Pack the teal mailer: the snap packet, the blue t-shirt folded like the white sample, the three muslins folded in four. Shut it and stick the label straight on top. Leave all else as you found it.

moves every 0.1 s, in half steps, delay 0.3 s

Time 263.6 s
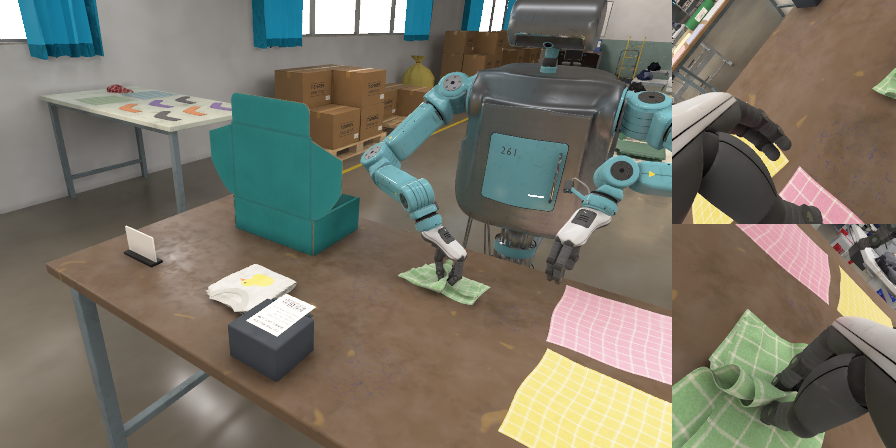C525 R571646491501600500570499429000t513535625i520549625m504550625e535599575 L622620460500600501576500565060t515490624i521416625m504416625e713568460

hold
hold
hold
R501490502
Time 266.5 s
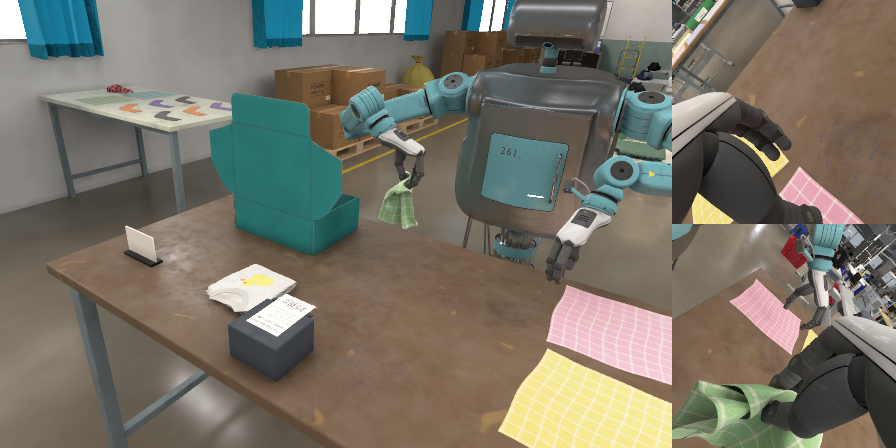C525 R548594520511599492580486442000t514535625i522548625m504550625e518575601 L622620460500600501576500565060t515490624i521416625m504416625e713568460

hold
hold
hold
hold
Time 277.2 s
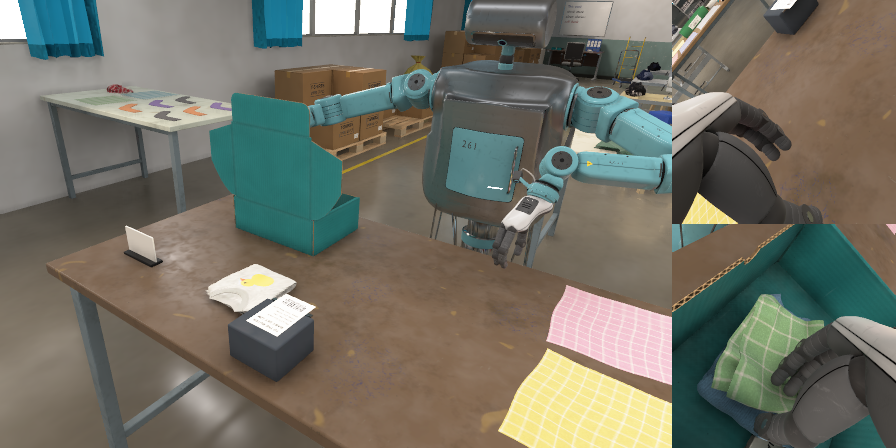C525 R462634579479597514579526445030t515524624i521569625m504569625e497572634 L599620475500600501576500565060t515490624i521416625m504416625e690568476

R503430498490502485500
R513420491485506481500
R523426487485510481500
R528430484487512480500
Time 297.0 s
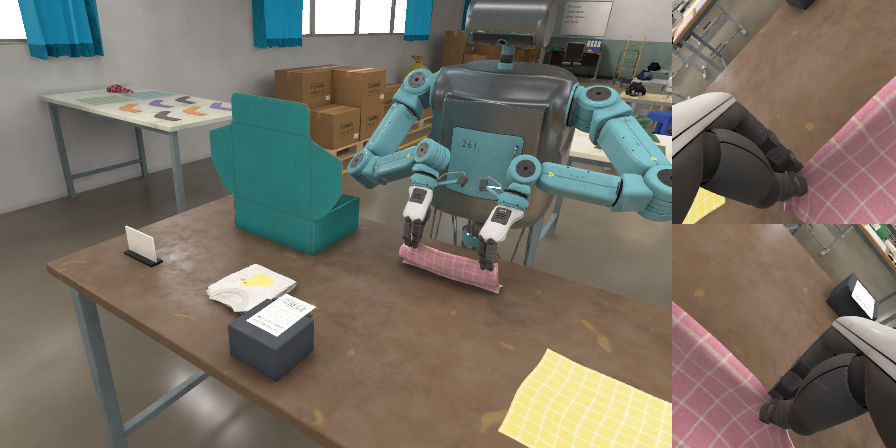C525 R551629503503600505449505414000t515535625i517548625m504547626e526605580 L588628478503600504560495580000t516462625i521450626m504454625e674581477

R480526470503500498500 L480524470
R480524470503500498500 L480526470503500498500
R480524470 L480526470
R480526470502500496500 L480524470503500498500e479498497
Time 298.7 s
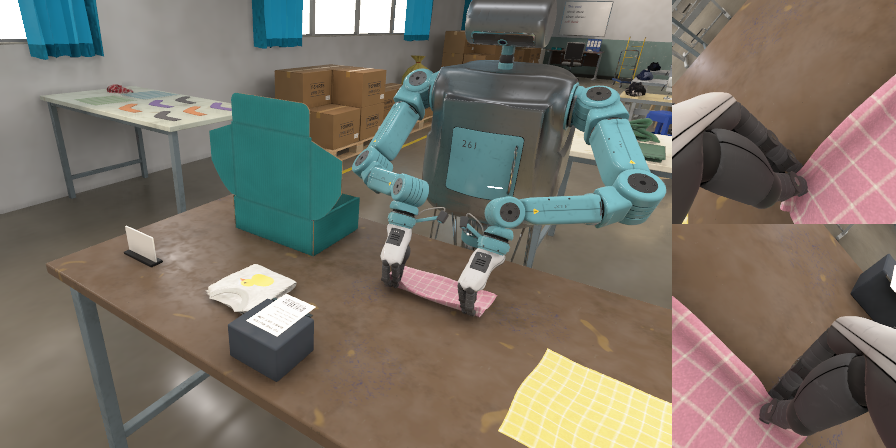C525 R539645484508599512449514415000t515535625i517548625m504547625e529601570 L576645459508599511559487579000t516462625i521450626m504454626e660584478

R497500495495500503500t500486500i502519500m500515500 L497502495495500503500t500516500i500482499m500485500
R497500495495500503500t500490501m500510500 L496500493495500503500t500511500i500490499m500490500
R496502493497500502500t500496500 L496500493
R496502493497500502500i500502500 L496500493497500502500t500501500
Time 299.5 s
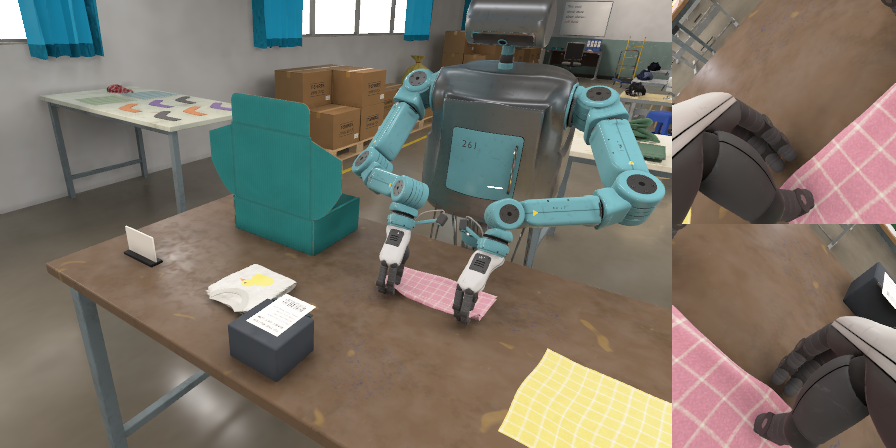C525 R537645482504600506449508414030t515524624i522570625m504569625e529601571 L574645457505600506560492580030t516476624i521430625m504431625e660585478

R489500483495500503500 L489500483495500503500
R490500485495500503500 L489500483
R490500485495500503500 L490500485497500502500
R490494485 L491494487495500503500
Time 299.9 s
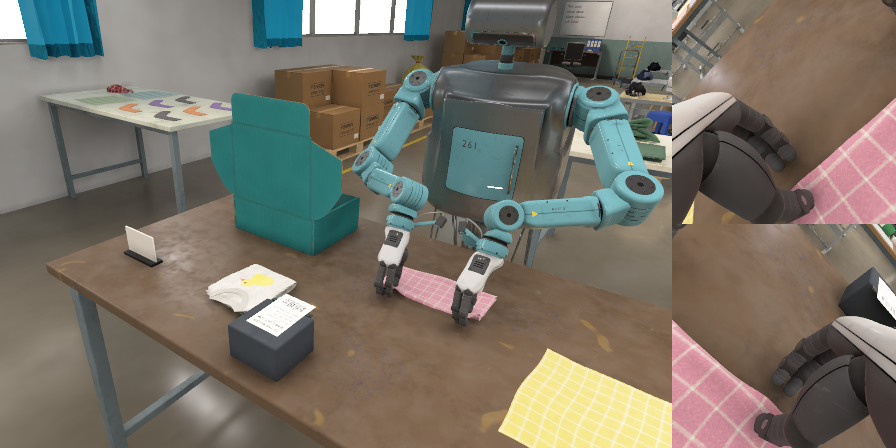C525 R536645480502600504449504414030t515524624i521569625m504569625e529601570 L573645455503600503560496580030t516476624i521430625m504431625e659585478

R494468492495500503500 L494468492493500504500
R502444499493500504500 L499444498493500504500
R502458503495500503500 L501456502
L501486502498500501500
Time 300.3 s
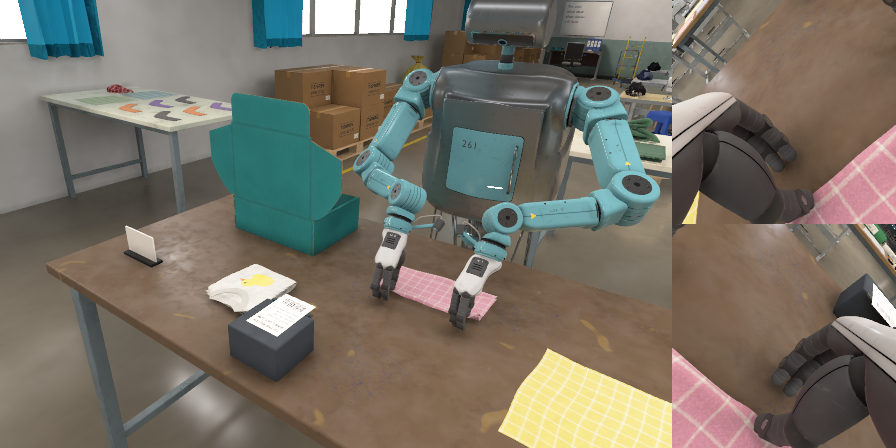C525 R533645476500600501449501414030t515524624i521569625m504569625e529600569 L570645451501600500560500580030t516476624i521430625m504431625e657585479

R499500498 L500500500
hold
R501498502500498500500t500497500i500504500m500504500 L504498499
R509496506500486500500t500491500i500509500m500510500 L525490498502504499500e528486491
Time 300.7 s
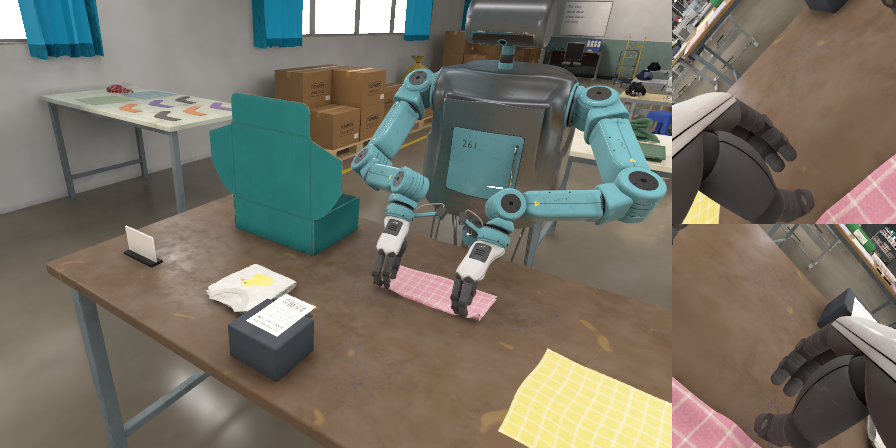C525 R533637476498600497449497414030t515524624i521569625m504569625e528599569 L570637451498600497560504580030t516476624i521430625m504431625e659583477

R516494509502474499500t500486500i500514500m500515500 L548482496502508499500e553480489
R519492511502466499500 L562476495502508499500e565478490
R521490513502464499500 L563478496502508499500
R521490513502464499500 L560478496502508499500
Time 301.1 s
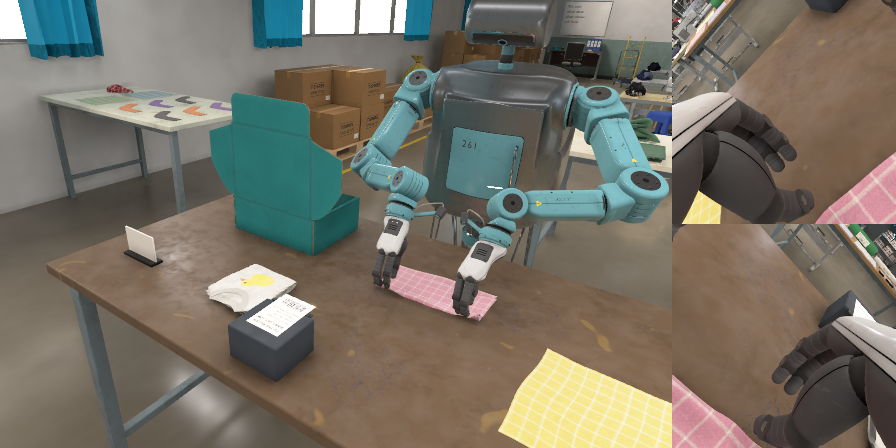C525 R534637476498600497452497412037t515521624i521573625m504573625e527599570 L572636451498600497561503579030t516476624i521430625m504431625e661582477

R518490512502466499500 L560478496502508499500
R519490511502466499500 L562476495503508498500
R519490511502466499500 L562476495503510498500
R519490511502464499500e481484503 L562476495502510499500
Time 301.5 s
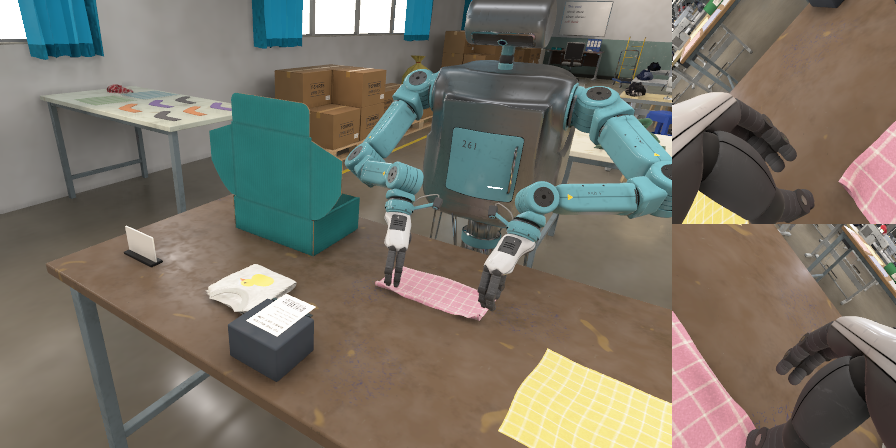C525 R538635479499600498476498403059t515510624i521584625m504584625e523598573 L585631450499600498566502576030t516476624i521430625m504431625e675578475

R519492511502466499500 L558478497502508499500
R518496509502468499500 L539486498
R519500507502468499500 L519496499
R518504505500468500500 L508502502
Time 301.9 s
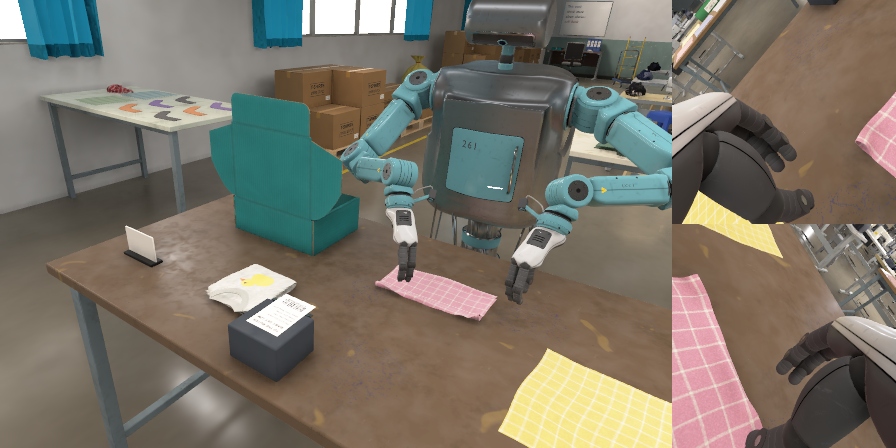C525 R542633481500600499502499400060t515510624i521584625m504584625e519596574 L598626449500600499571501571030t516476624i521430625m504431625e688573476

R519504504500470500500 L508502502
R521504505500470500500 L511500502
R521504505500470500500 L509500503
R518504505502470499500 L508500502
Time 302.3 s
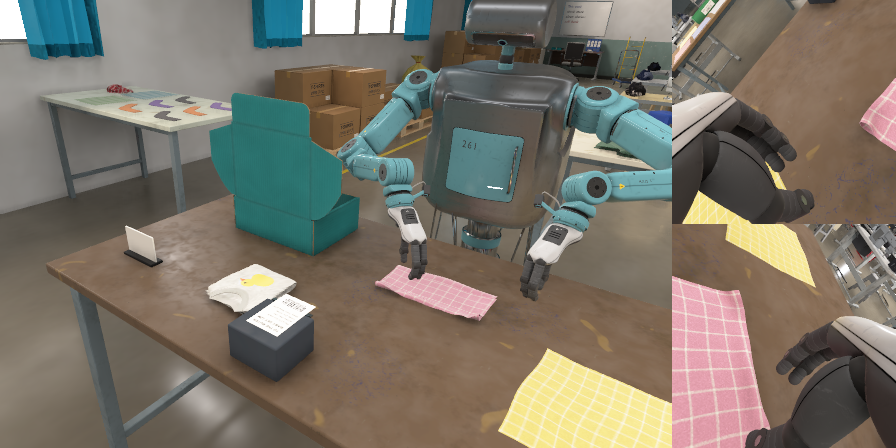C525 R547632483500600500526500403060t515510624i521584625m504584625e518594574 L604624449500600500572500570030t516476624i521430625m504431625e694570478

R518502505502470499500 L508500502
R521502505500468500500 L510500500
R521504505500468500500 L510500500
R519504504500470500500 L508500502
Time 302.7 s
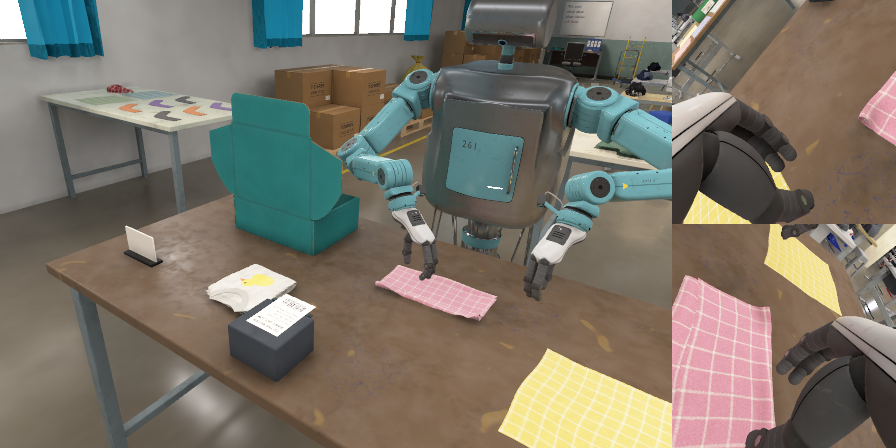C525 R551633484500600500546500411060t515510624i521584625m504584625e518593573 L606624449500600500572500570030t516476624i521430625m504431625e696570478

R519504504500470500500 L508500502
R521502505500470500500 L509500503
R518502505500472500500 L509500503
R511502502500482500500 L506500501
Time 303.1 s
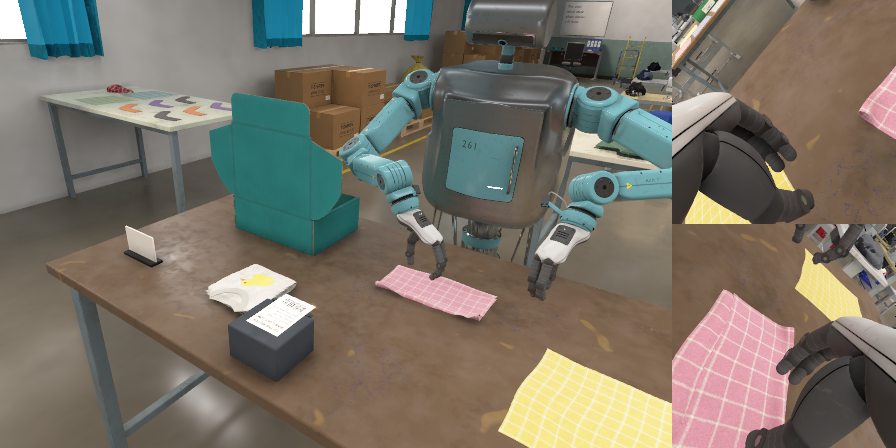C525 R555634485500600500565500424060t515510624i521584625m504584625e519592570 L608624450500600500572500570030t516476624i521430625m504431625e698569479

hold
hold
hold
R508514494500496500500t500497500i500503500m500502500
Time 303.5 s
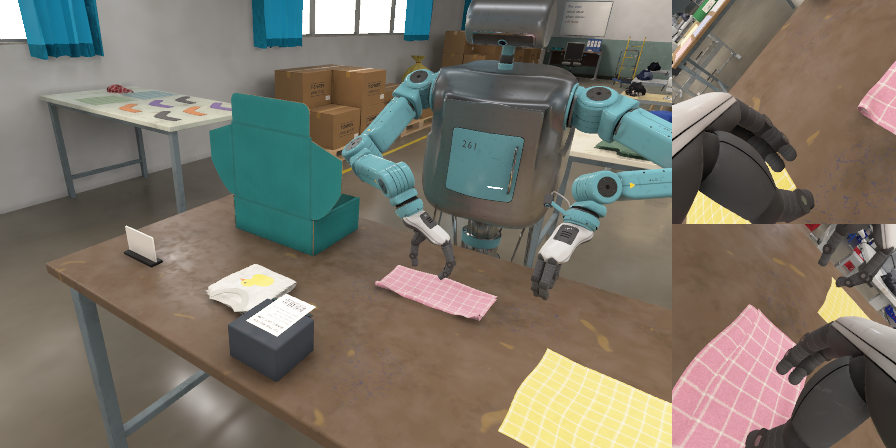C525 R558634486500600500578500438060t515510624i521584625m504584625e521591567 L610624450500600500572500570030t516476624i521430625m504431625e699569480

R517528486499492498500
R522534483499492498500
R521534481499494498500
R514536488500496500500
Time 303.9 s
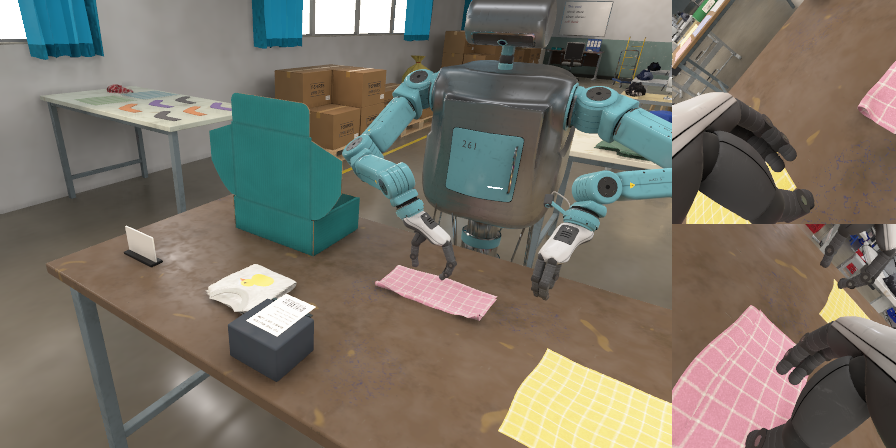C525 R559635485500600500579500439060t515509624i521584625m504585625e522591567 L610624450500600500572500570030t516476624i521430625m504431625e699569480

R507534496
R502522499
R500512500
R500506500
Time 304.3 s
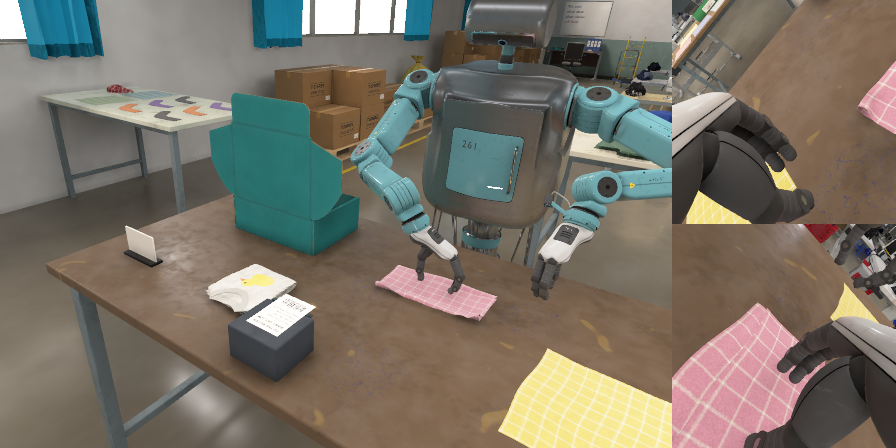C525 R563643482501600500582499443064t515507624i521587625m504586625e528593563 L610624450500600500572500570030t516476624i521430625m504431625e699569480

R500506500
hold
R500502500
Rm501501500
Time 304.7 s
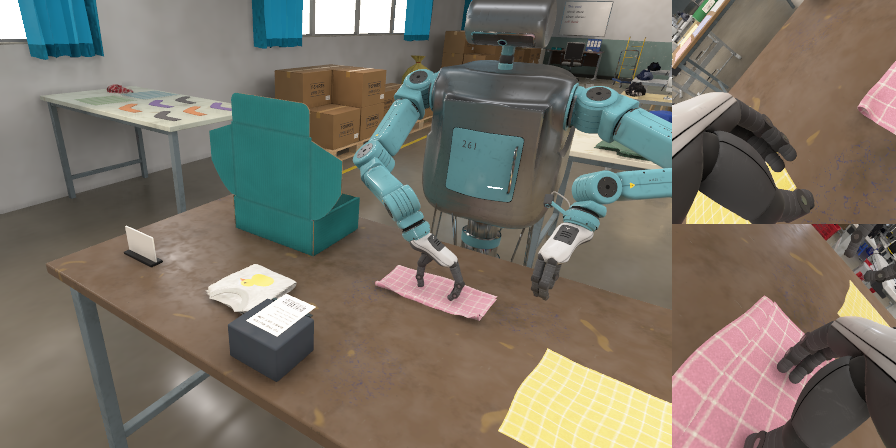C525 R563646482501600499582499443065t515507624i521587625m504586625e529594563 L610624450500600500572500570030t516476624i521430625m504431625e699569480

hold
Rt500505500i500496500m500498500
Rt500507500i500494500m500495500
hold
Rt500506500i500495500m500495500
Rt500505500i500495500m500495500
Ri500495500
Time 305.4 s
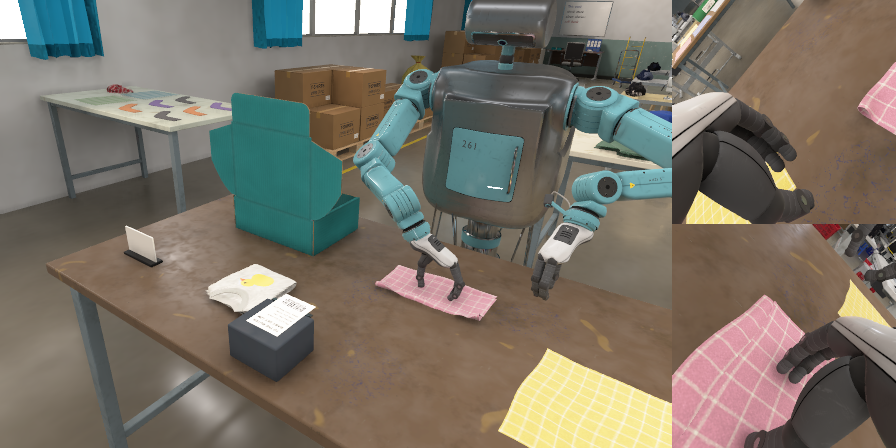C525 R563646482501600499582499443060t515509624i521583625m504585625e529594563 L610624450500600500572500570030t516476624i521430625m504431625e699569480

Rt500505500i500495500m500495500
Ri500495500m500496500
Rt500504500i500495500m500496500
Rt500504500i500496500m500496500
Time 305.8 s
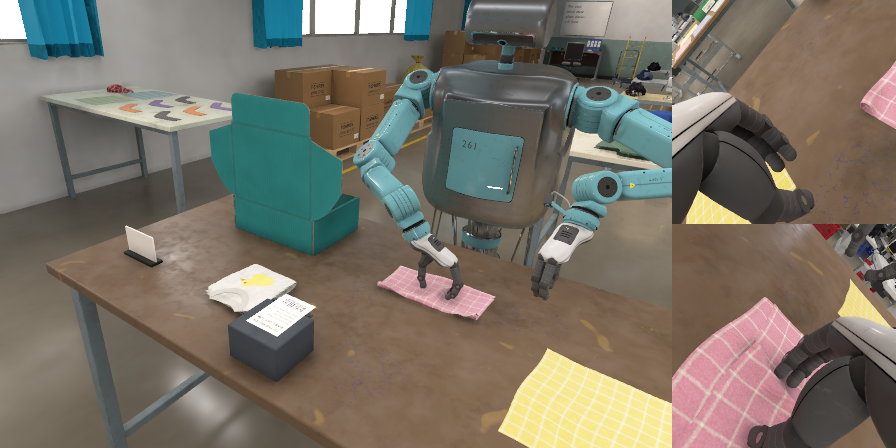C525 R563646482501600499582499443050t515513624i521577625m504579625e529594563 L610624450500600500572500570030t516476624i521430625m504431625e699569480

Rt500504500i500496500m500496500
Rt500504500i500496500m500496500
Rt500504500i500496500m500496500
Rt500504500i500496500m500496500
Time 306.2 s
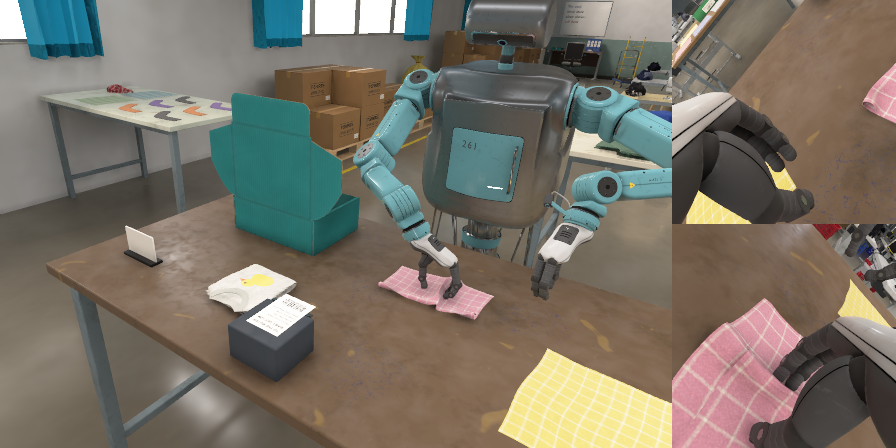C525 R563646482501600499582499443042t515516624i521572625m504574625e529594563 L610624450500600500572500570030t516476624i521430625m504431625e699569480

Rt500504500i500496500m500496500
Rt500505500i500496500m500496500
Ri500495500m500496500
Rt500505500i500495500m500496500
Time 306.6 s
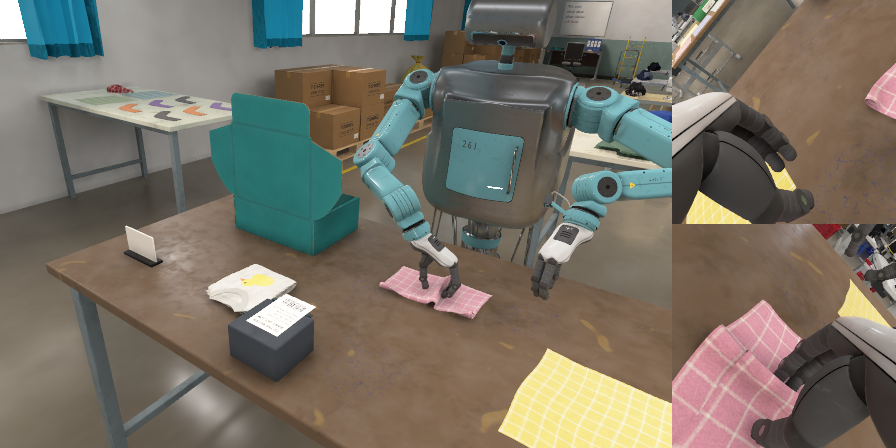C525 R563646482501600499582499443034t515519624i521567625m504569625e529594563 L610624450500600500572500570030t516476624i521430625m504431625e699569480

Rt500505500i500495500m500496500
Rt500505500i500495500m500496500
Rt500505500i500495500m500496500
Rt500505500i500495500m500496500
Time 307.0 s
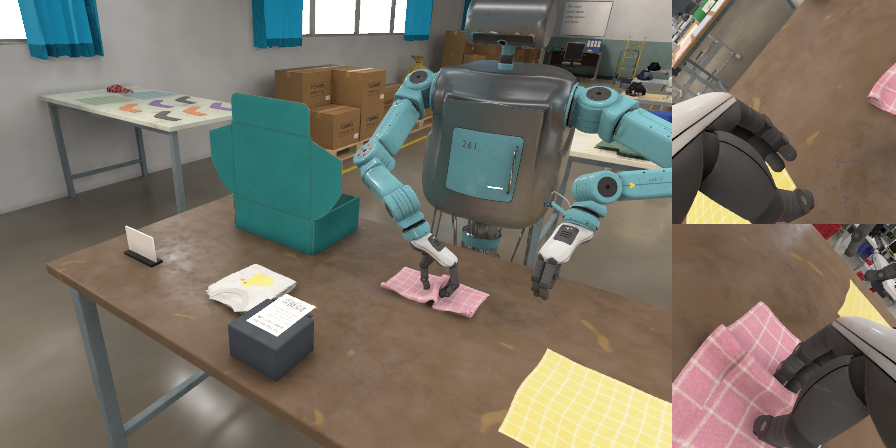C525 R563646482501600499582499443025t515523624i521562625m504564625e529594563 L610624450500600500572500570030t516476624i521430625m504431625e699569480

Rt500505500i500495500m500496500
Rt500505500i500494500m500496500
Rt500506500i500494499m500496500
Rt500506500i500494499m500496500
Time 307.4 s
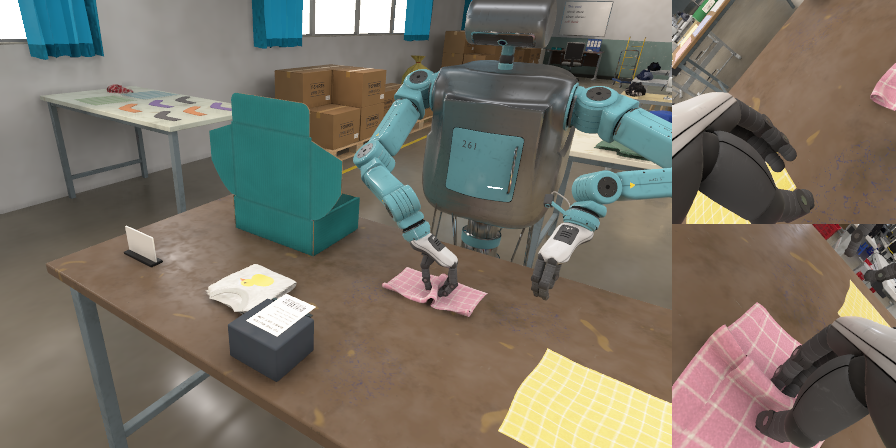C525 R563646482501600499582499443016t515527624i521557626m504559625e529594563 L610624450500600500572500570030t516476624i521430625m504431625e699569480

Rt500506500i500495499m500495500
Rt500507500m500495500
Rm500495500
Rt500503499m500495500
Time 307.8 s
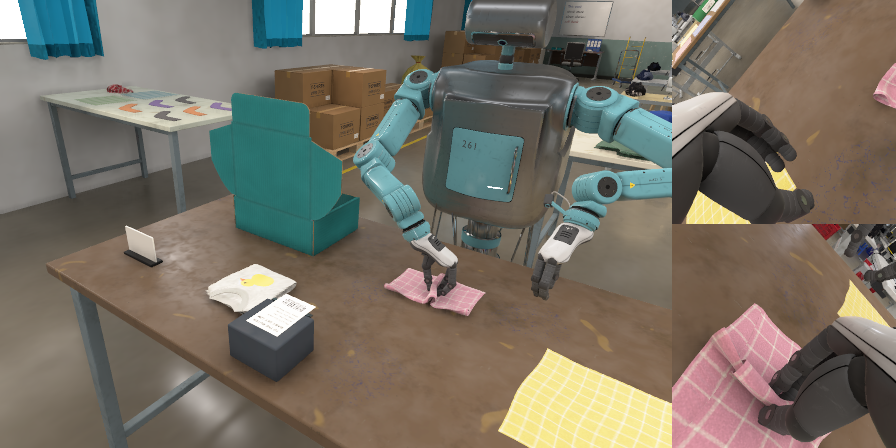C525 R563646482501600499582499443006t515532625i522551626m504555625e529594563 L610624450500600500572500570030t516476624i521430625m504431625e699569480

Rt501509498i499496499m500498499
Rt501515496i498492497m500497498
Rt502521493i498488495m500495497
Rt502522493i498487495
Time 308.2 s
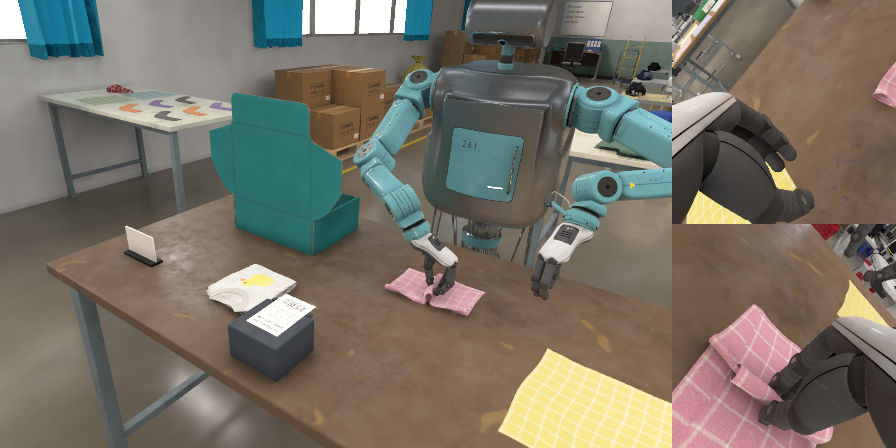C525 R564646482501600499582499443002t515533626i522550626m504551626e529594563 L610624450500600500572500570030t516476624i521430625m504431625e699569480

hold
hold
hold
hold
R498492501
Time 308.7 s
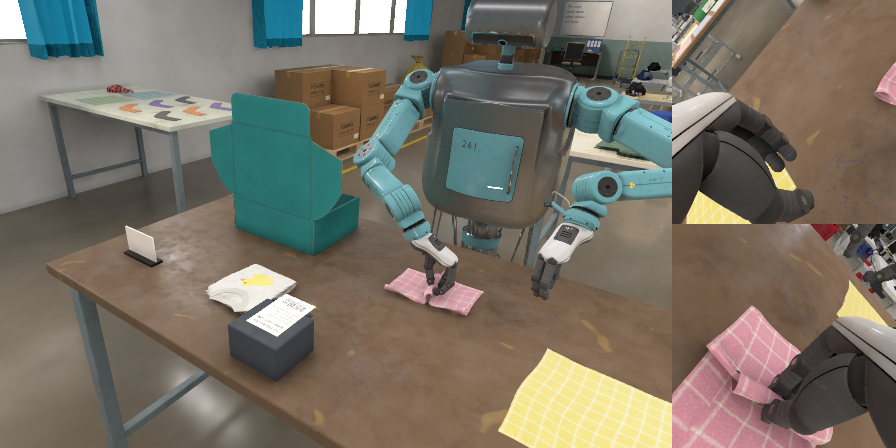C525 R564646482501600499582499443000t513535625i520549625m504550626e529594563 L610624450500600500572500570030t516476624i521430625m504431625e699569480

R498474501
R500454507m501494497
R503442512
R503438515e473478506
R504436517
R500440524499500498500
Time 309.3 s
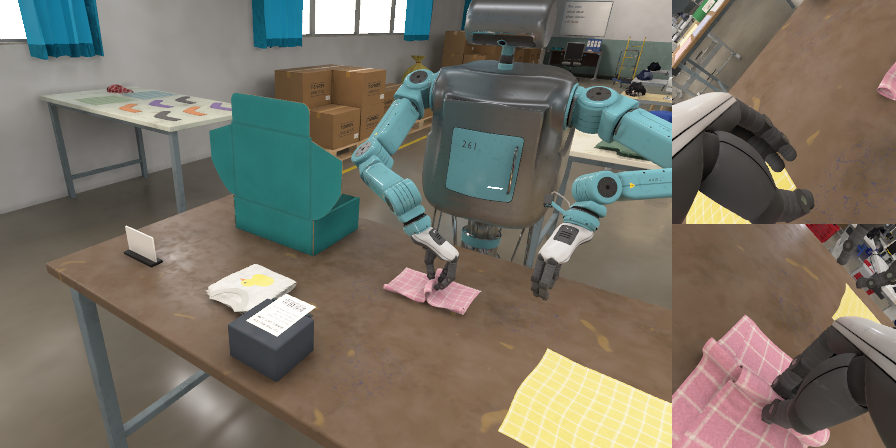C525 R564641482501600499582499443000t513536625i520549625m504550626e527593563 L610624450500600500572500570030t516476624i521430625m504431625e699569480

R497444531498500497500
R495446535499500496500
R494444538499500496500
R494446538
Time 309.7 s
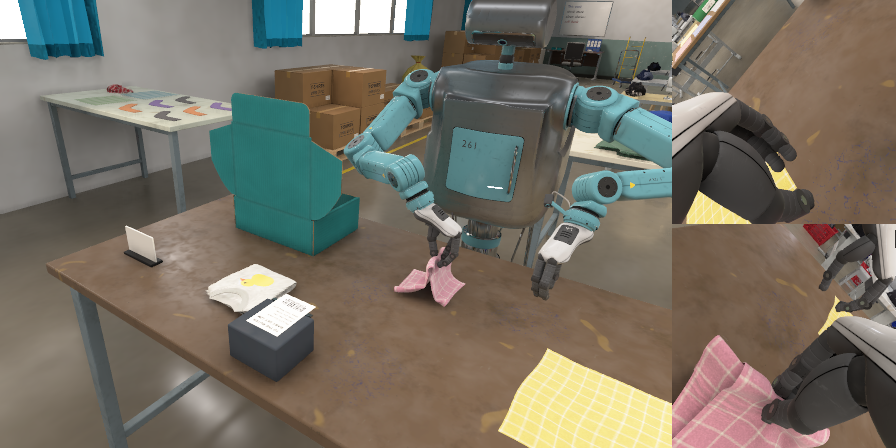C525 R564628486501600499582499443000t513536625i520549625m505550626e521589565 L610624450500600500572500570030t516476624i521430625m504431625e699569480

R490446538498500497500
R476450547497500495500
R460456559497500492500
R452458564497500492500
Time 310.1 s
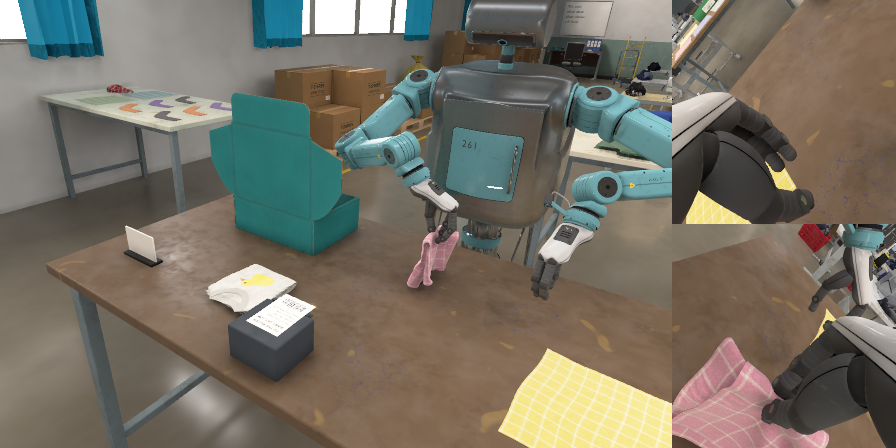C525 R563616494503600497582496443000t513536625i520549625m505550626e515587571 L610624450500600500572500570030t516476624i521430625m504431625e699569480

R449456564496500493500
R449458564496500493500
R449458564497500492500
R449456564497500492500
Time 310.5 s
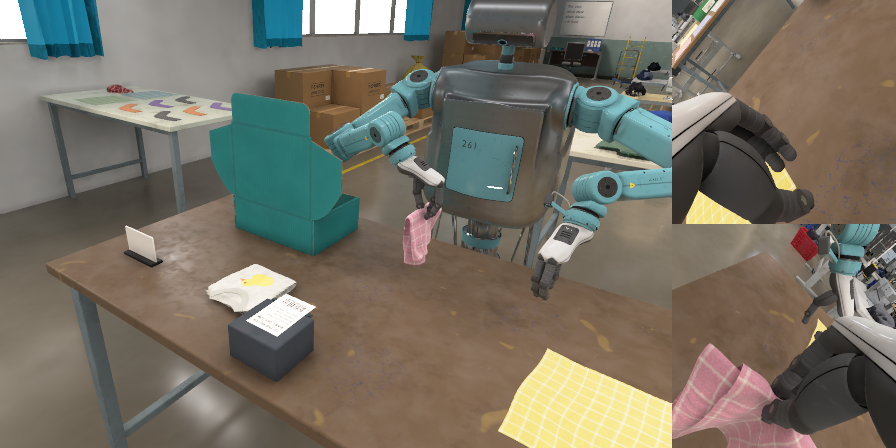C525 R556606506508600494582490443000t513536625i520549625m505550626e507586581 L610624450500600500572500570030t516476624i521430625m504431625e699569480

R449458564497500492500
R440470558494498492500
R431484552492498488500
R425490550491500487500
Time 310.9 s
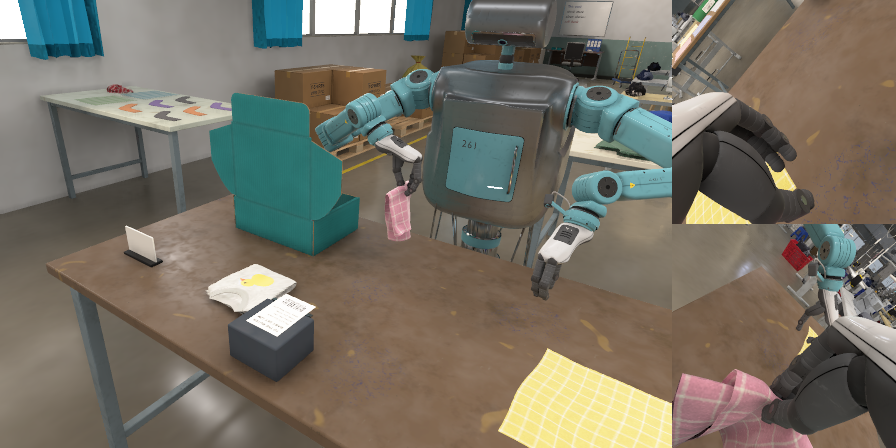C525 R545596519513599491581484443000t513536625i520549625m505550626e500583597 L610624450500600500572500570030t516476624i521430625m504431625e699569480

R425490550493500486500e494482577
R425490550493500486500
R424490549491500487500
R424490549491500487500
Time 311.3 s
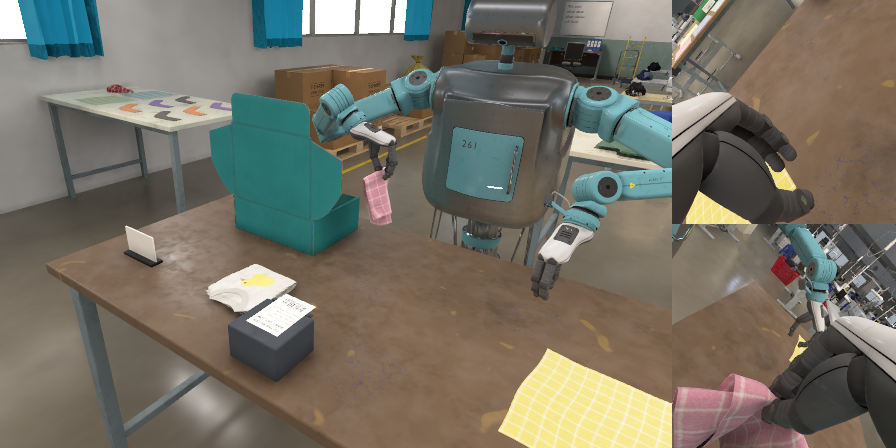C525 R532592531521597485579475445000t513536625i520549625m505550626e497580613 L610624450500600500572500570030t516476624i521430625m504431625e699569480

R425492550491500487500
R430500547490500485500
R435510544489500483500
R437514543489500483500
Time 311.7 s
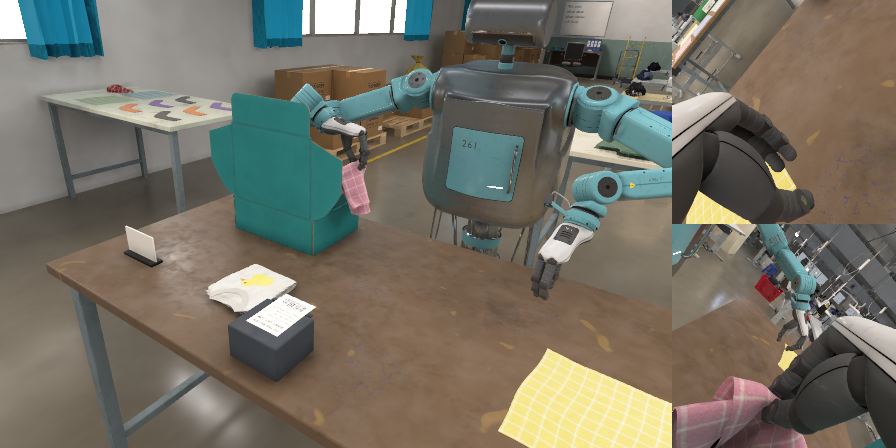C525 R516589541530593478576463447000t513536625i520549625m505550626e496576626 L610624450500600500572500570030t516476624i521430625m504431625e699569480

R437514543489500483500
R435514544489500483500
R440520540490498485500e499506491
R462544526495498489500
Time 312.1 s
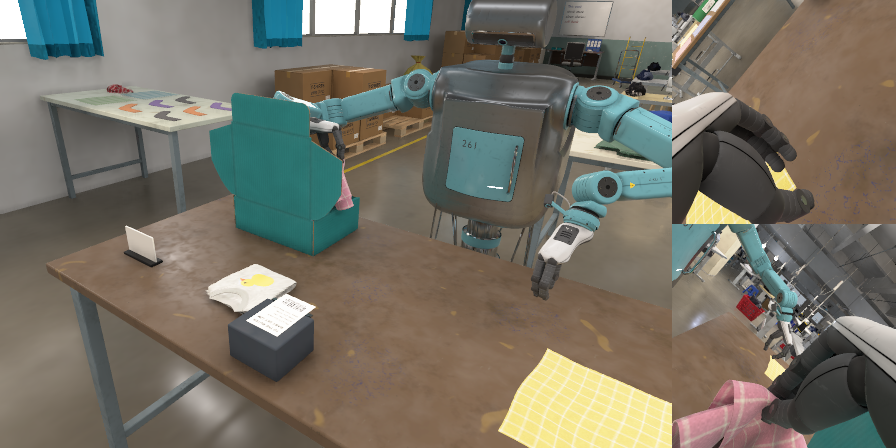C525 R502590551541586470571449451000t513536625i520549625m505550626e498576633 L610624450500600500572500570030t516476624i521430625m504431625e699569480

R482568510
R493582504
R495578503501500502500
R497550502
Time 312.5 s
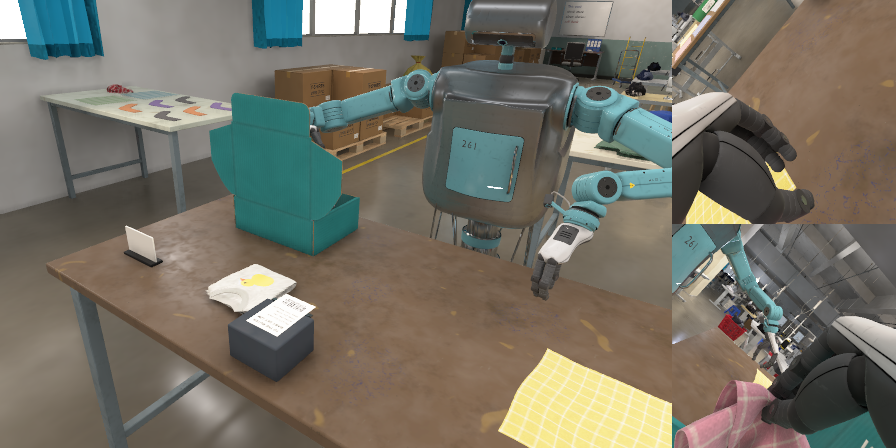C525 R490595559551579464564438455000t513536625i520549625m505550626e498578632 L610625450500600500572500570030t516476624i521430625m504431625e699569480

hold
hold
hold
hold
